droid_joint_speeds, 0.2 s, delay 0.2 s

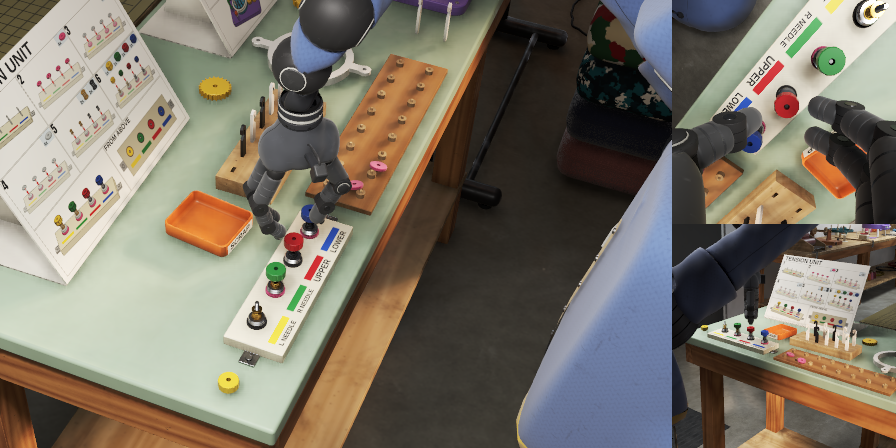R joints 123 11 -104 117 -68 26 144, 566 107 970, -1 0 -100, 61 80 -1, 39, tips 0 -31 176, 15 31 178, -15 31 178. Torso joints 543. Base. Camera -86 1071 2071, 38 -62 -69, -82 -56 6

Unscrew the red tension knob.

[-0.05, -0.02, -0.08, 0.02, 0.08, -0.09, 0.09, 0.77, 0.000, 0.000, 0.000, 0.000, 0.000, 0.005, 0.000, 0.000, 0.000, 0.004, 0.000, 0.000, 0.00]
